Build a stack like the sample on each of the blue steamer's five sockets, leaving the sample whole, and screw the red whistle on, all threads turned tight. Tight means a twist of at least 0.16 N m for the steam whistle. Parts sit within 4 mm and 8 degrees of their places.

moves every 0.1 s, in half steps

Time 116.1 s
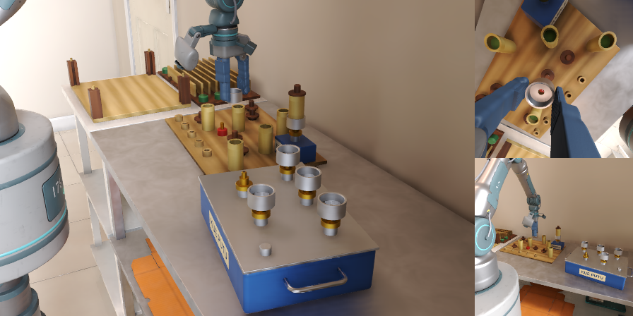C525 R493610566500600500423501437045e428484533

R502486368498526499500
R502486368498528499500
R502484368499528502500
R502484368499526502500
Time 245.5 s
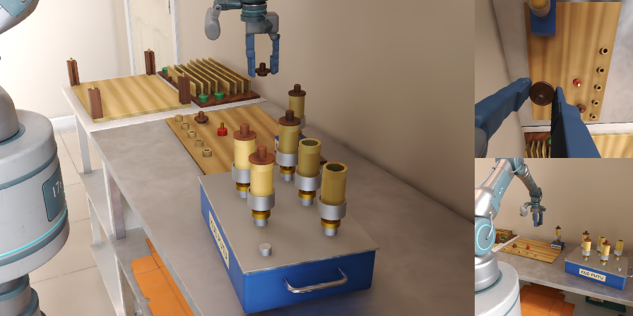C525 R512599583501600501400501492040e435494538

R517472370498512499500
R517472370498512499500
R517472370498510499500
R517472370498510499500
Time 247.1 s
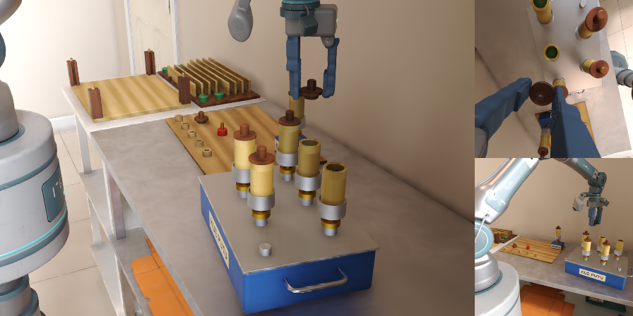C525 R528576472503600501403502524040e435484487

R515478374496510498500
R515494378496510498500
R515516389499510497500
R510544415
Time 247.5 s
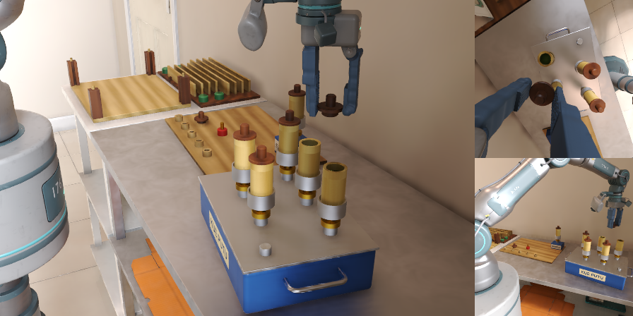C525 R532576445503600500405503532040e440492474

R505562448498502499500
R502556479
R500538496
R497516501
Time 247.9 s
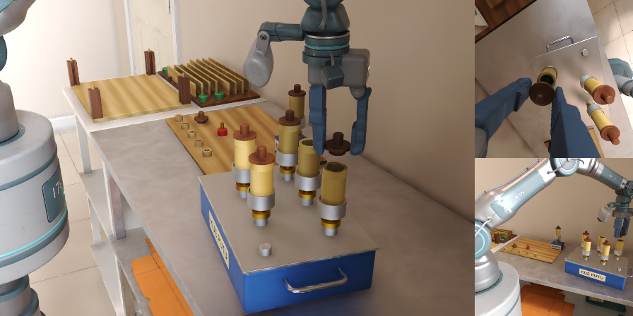C525 R533587437503600500405503533040e444498470

hold
hold
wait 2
R497498503
R497498507
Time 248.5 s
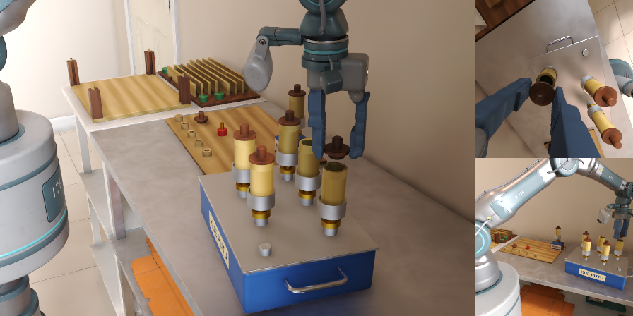C525 R533588437503600500406503533040e444498470

hold
hold
hold
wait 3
R494500493
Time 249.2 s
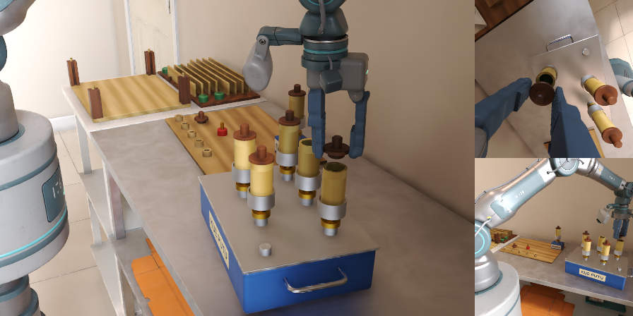C525 R533588438503600500405503532040e444498470

R494504484
R494510484
R494512489
R495512496
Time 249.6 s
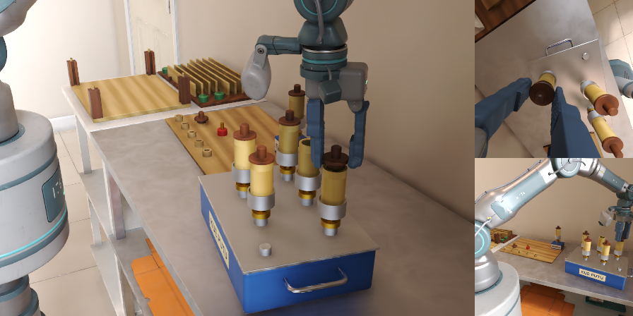C525 R532591434503600500406503533040e444499468

R497512501
R498512504
R498510504
hold
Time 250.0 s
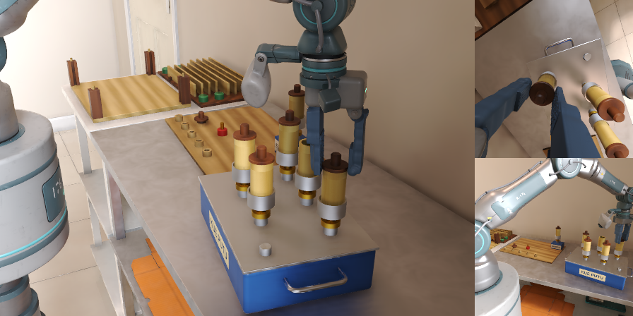C525 R532594434503600500405503533040e445500468

R497500503
hold
hold
R497498501
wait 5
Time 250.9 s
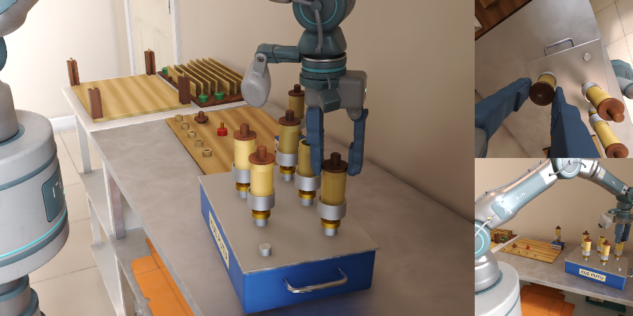C525 R532594434503600500405503533040e445500468

hold
hold
R497496501500500500512
hold
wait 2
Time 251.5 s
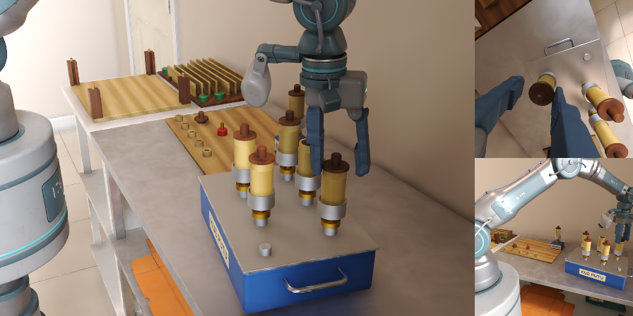C525 R532594434503600500405503533052e445500468

hold
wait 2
R496496505
R493492506
R494476504
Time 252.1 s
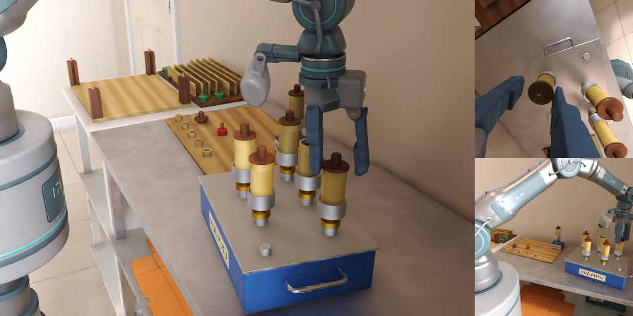C525 R531593435503600500405503533052e444499468

R494454504
R491424516
R486404533
R475412568500498500500
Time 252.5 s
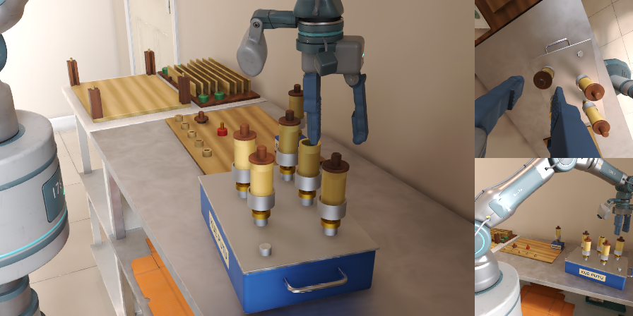C525 R530579438504600500405503533052e440493471

R462442599500496500500
R456480618500492500500
R453506624499490502500
R453526625501490503500
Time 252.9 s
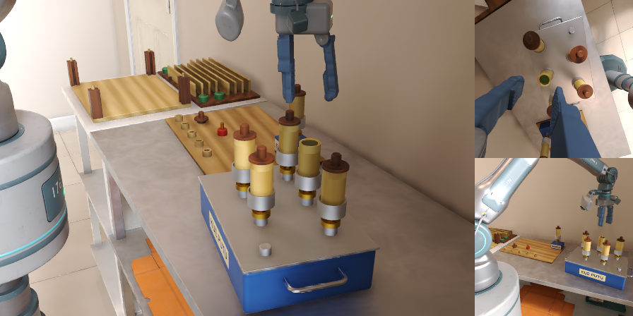C525 R521573461504600499404504528052e430480484

R453534625502492501500
R451538625502492501500
R453540624501490503500
R453542624501490503500
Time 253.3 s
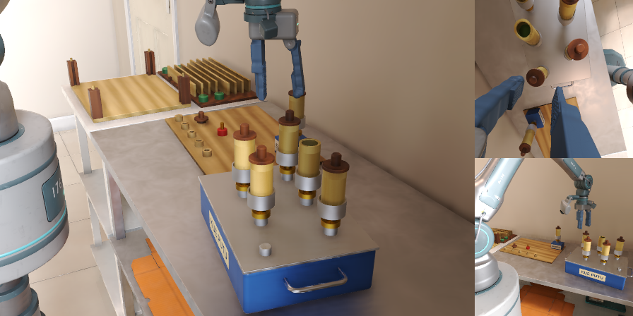C525 R511582488503600499402503521052e424474495

R454542622502490501500
R452540621502490501500
R454540622504492502500
R453542624504492502500
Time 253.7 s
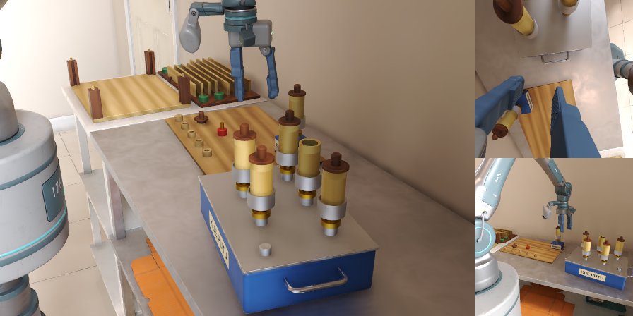C525 R502591515502600499401503514052e421473505

R454542622502490501500
R454540622502490501500
R454540622502490501500
R454542622501490503500
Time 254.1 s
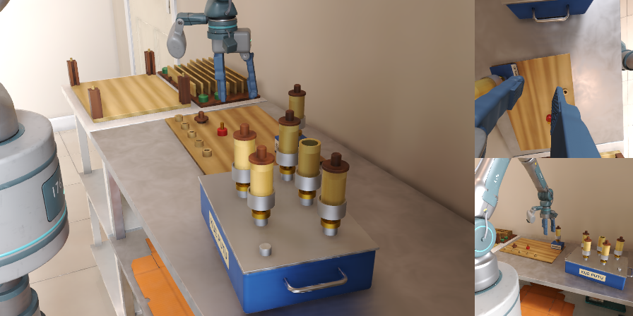C525 R493599538502600499400502508052e421474518

R454542622501490503500
R457542621504492502500
R457542621504492502500
R455542620502490501500
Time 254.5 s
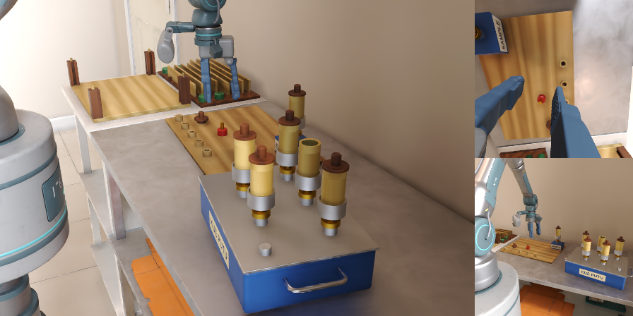C525 R482610568501600499400501500052e422480532

R454540622502490501500
R454540622504490502500
R458542619504490502500
R462542608503492499500
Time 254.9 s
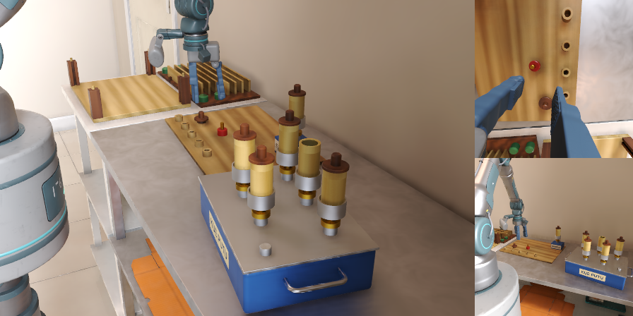C525 R473619591500600499400500494052e421488548

R467538592503494499500
R478532560
R489526530
R498514510
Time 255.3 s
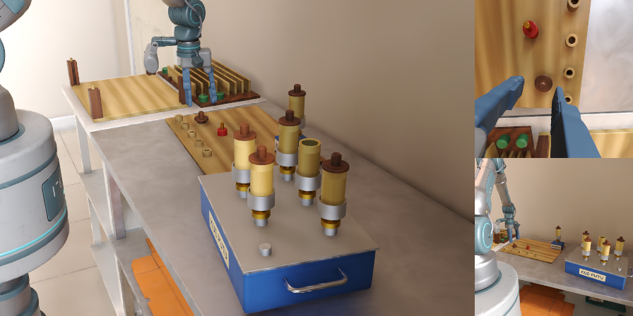C525 R467628609501600499400500490052e421496558

R499504502502500501500
hold
hold
hold
hold
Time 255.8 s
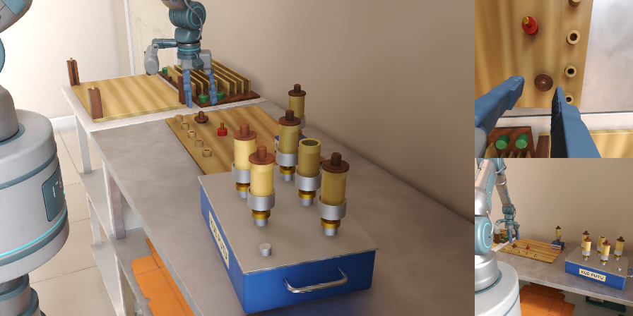C525 R467629609500600500401500490052e421496558

R499496493
hold
R500496496
hold
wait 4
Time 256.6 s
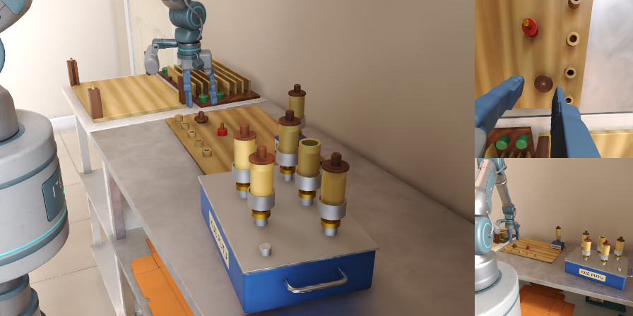C525 R467628608500600500400500490052e421496558

R499512497
R497528497
R498544499
R498550499
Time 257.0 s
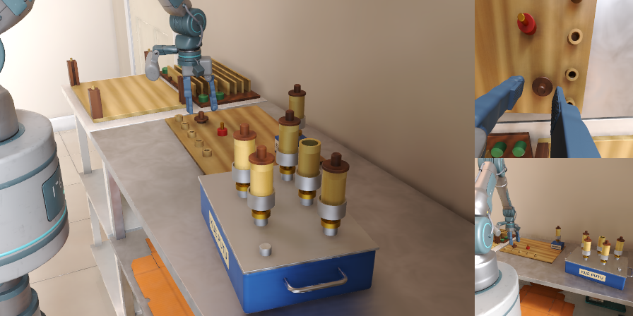C525 R467634608500600500400500490052e423500560

R501540498
R503520497
hold
R499498497
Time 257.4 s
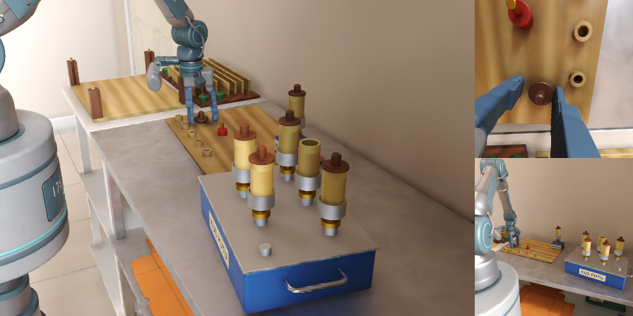C525 R468641608500600500400500490052e425504562

R498498499
hold
hold
hold
R499496497500500500460
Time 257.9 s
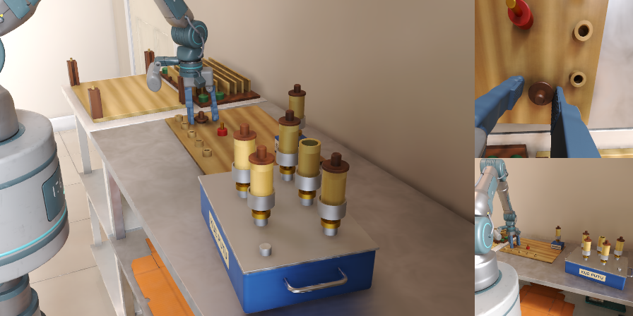C525 R468641608500600500401500490052e425504562

R499496497500500500460
R498496499500500500460
R498498499500500500460
R499498497500500500490
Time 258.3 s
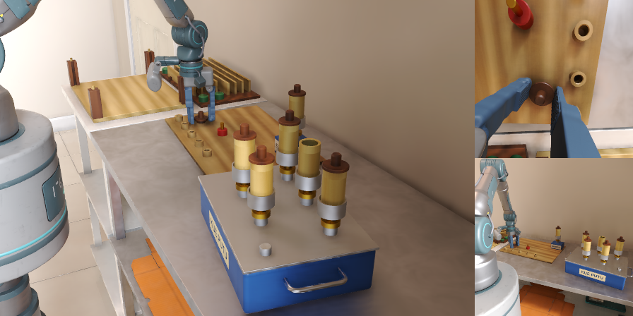C525 R468641608500600500401500490040e425504562

R499496497501500498490
R499496497501500498490
hold
hold
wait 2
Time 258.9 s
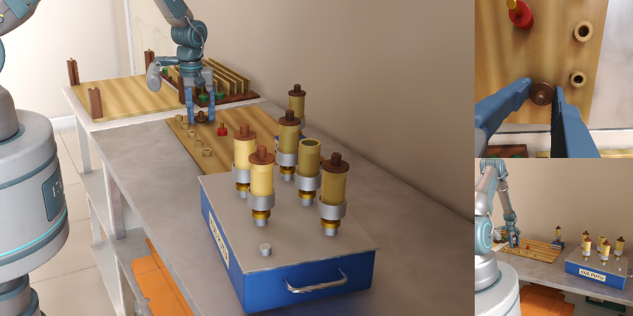C525 R468641608501600500401501490040e425504562

R497480497
R500462489
R513448460
R526444429499502502500
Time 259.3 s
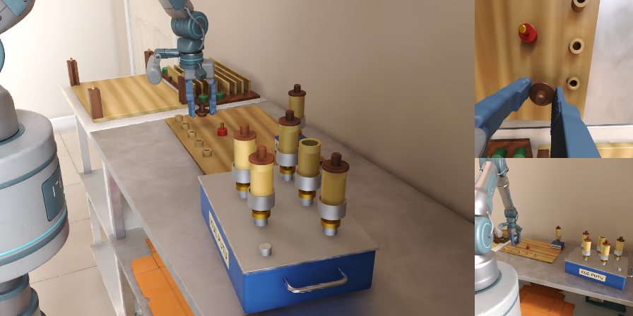C525 R470633603501600500401501490040e424498558

R537444405501506503500
R539446393500510500500
R542448387498510499500
R542448387498510499500
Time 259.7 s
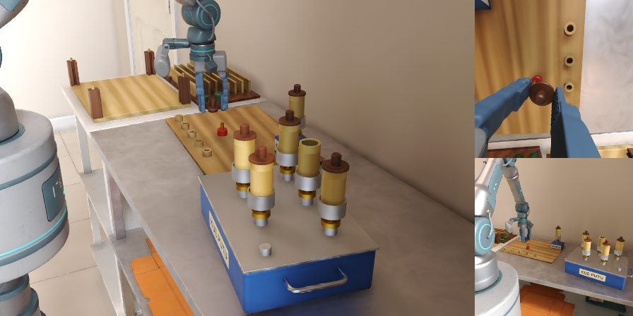C525 R479621580500600501400500497040e426488543

R543450386498510499500
R543448386498510499500
R543448386498510499500
R543448386498510499500
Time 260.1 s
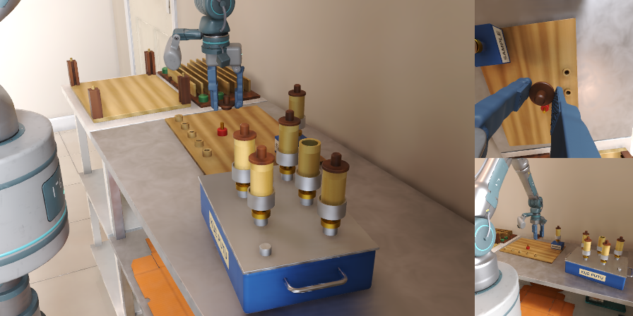C525 R489611556500600501400500504040e426480527

R543448386498510499500
R543448386498510499500
R544448388498510499500
R544450388498512499500
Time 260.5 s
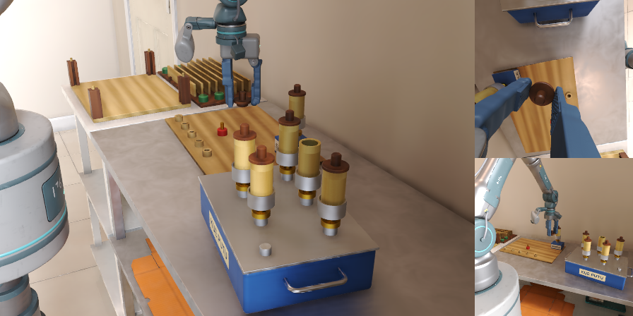C525 R498600531501600502401500512040e425476514

R544448386498512499500
R544448386498510499500
R543448386498510499500
R542450387496510498500
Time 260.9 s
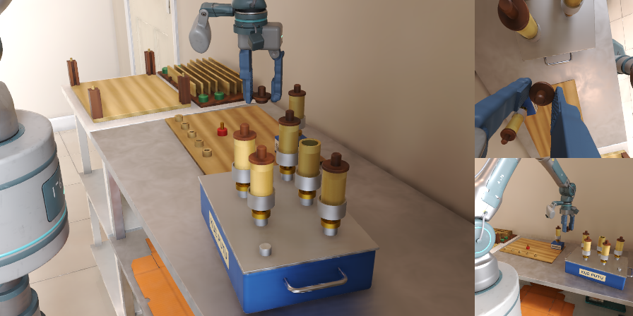C525 R508589507501600502402500520040e425475503

R544450388496510498500
R544448388498510499500
R544450388499510497500
R542454387499510497500
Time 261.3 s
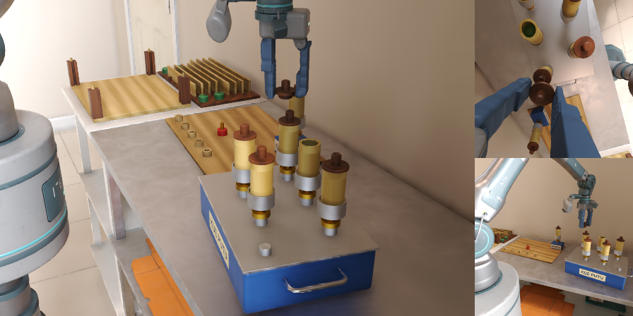C525 R518579482502600501404501527040e428477493

R540472391498510499500
R538496401498510499500
R529530428
R518552453
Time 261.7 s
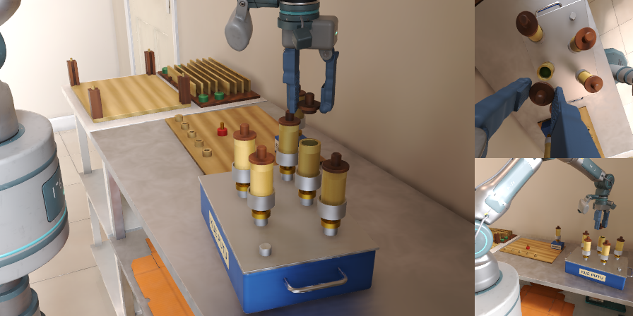C525 R525581463501600501405501533040e435484483

R509552480
R500536496
R497516501
hold
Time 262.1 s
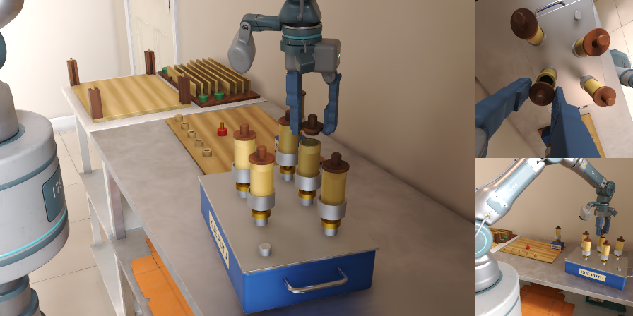C525 R526588461502600501405502532040e438488482

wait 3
R497498503
R496498505
R497496507
R498496506
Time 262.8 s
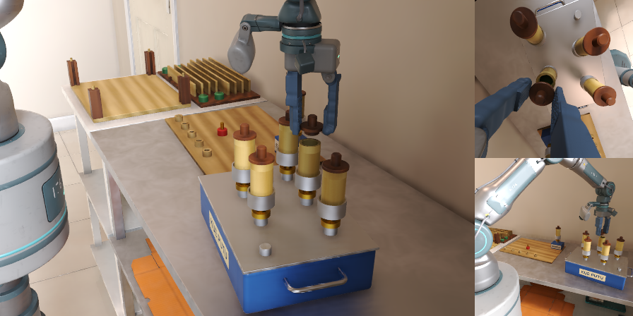C525 R526588462502600501405502532040e438488482

hold
hold
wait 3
R494500493
R492504483
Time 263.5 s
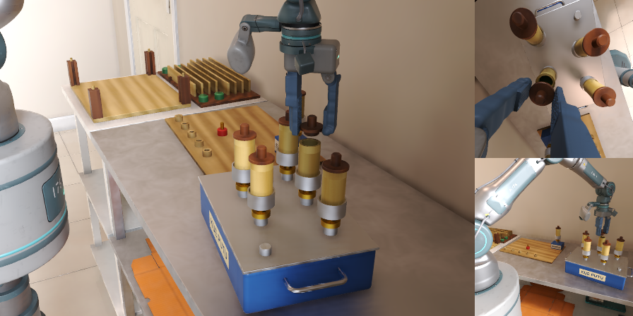C525 R526588461502600501405502532040e438488482

R492510483500502500500
R493512491
R494514498
R496514500
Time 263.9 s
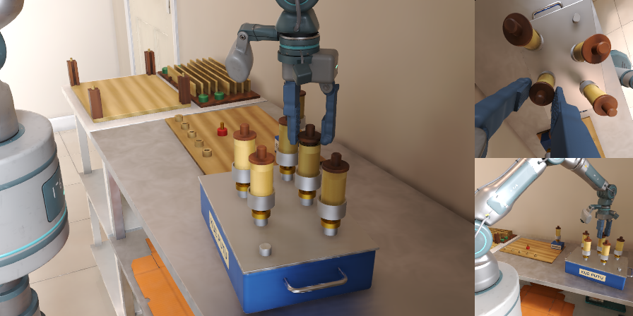C525 R525591458502600501406501533040e439488480

R497512501
R499508502
R499504502
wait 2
R497498501
hold
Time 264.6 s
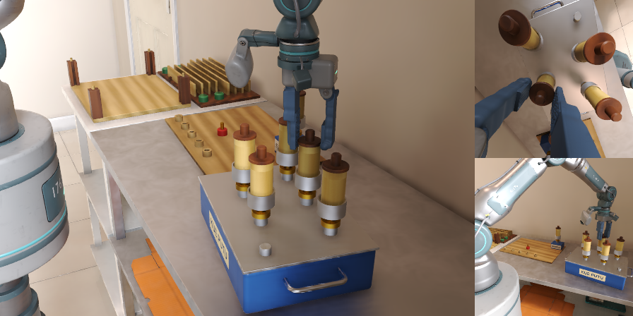C525 R525594458502600501406501533040e439489480

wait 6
R497496501500500500512
hold
hold
hold
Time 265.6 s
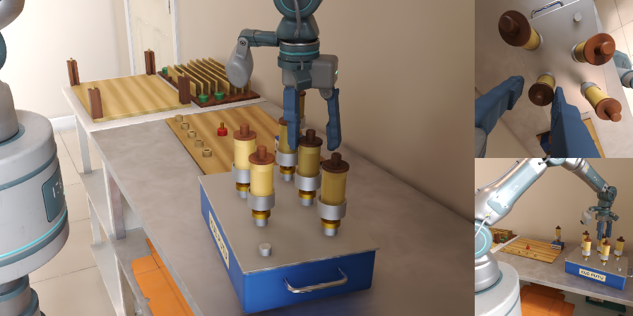C525 R525594458502600501406501533052e439489480

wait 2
R496496505
R494492504
R494476504
R496458505
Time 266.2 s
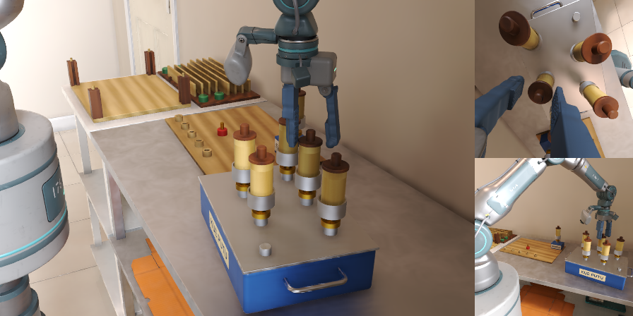C525 R524592458502600501406501533052e438488480

R494428515
R488408532
R477420564500498500500
R469454593500498500486
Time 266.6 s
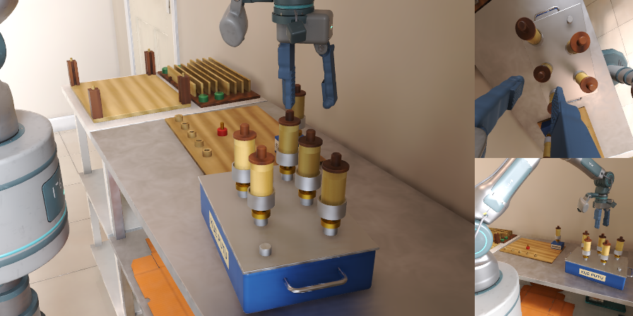C525 R522575465502600501405502533052e432481485

R464492613500498500500
R462518623499498502500
R461538622501498503500
R461548621502498501500
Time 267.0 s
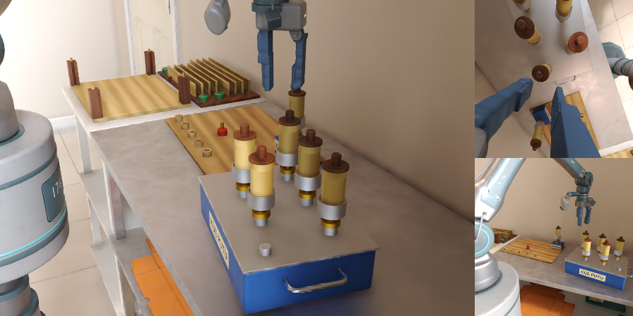C525 R514578491502600500405502531038e426475496

R462554619502496501500
R462552619
R461554616502498501500
R461554616502498501500
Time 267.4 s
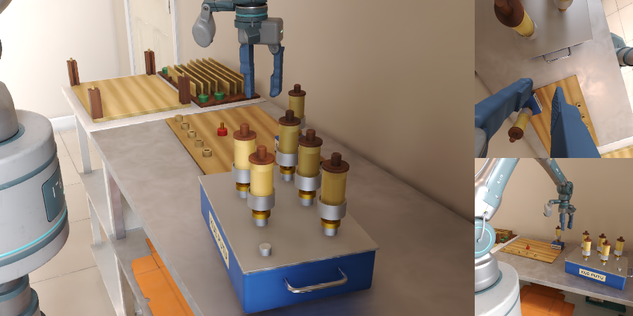C525 R506591516501600500404501529038e425475506

R463554617502498501500
R463554617502498501500
R463554617502496501500
R462554614
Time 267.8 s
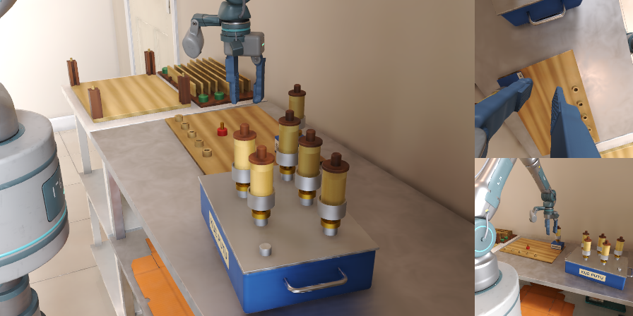C525 R499603542501600499404501528038e427479519

R464556615
R464556615502498501500
R463554617502496501500
R464554613
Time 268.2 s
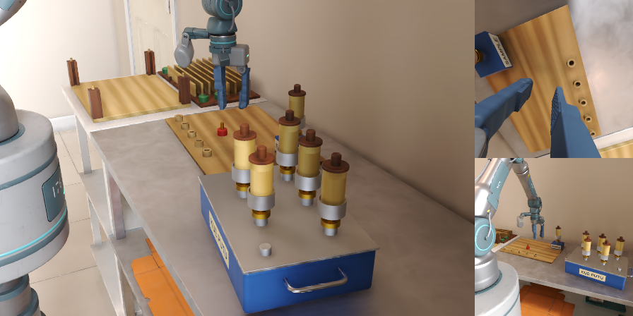C525 R491615567500600499403501526038e429486534

R467552601
R473548584504498502500
R483538554
R493528527
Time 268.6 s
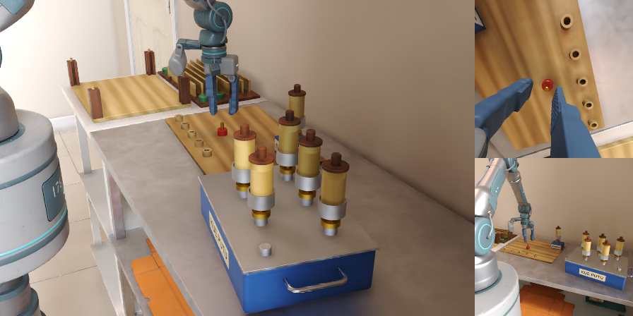C525 R485626586500600499403500525038e430494546

R497514507503500499500
hold
R499498497
hold
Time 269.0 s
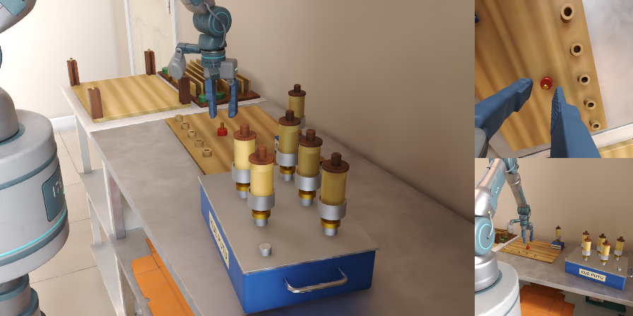C525 R484628587500600500403500525038e431495547

hold
hold
R500498496
R501498494
hold
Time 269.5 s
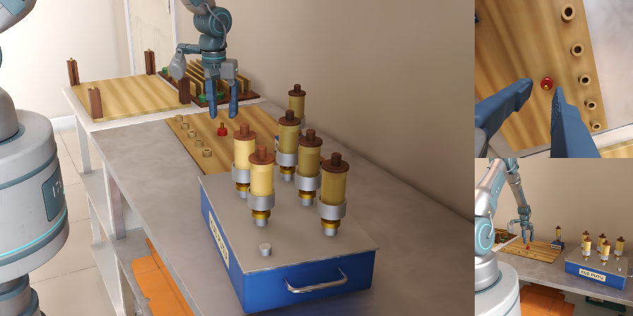C525 R485629587500600500403500525038e431495546

hold
hold
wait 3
R496510498
R496526498
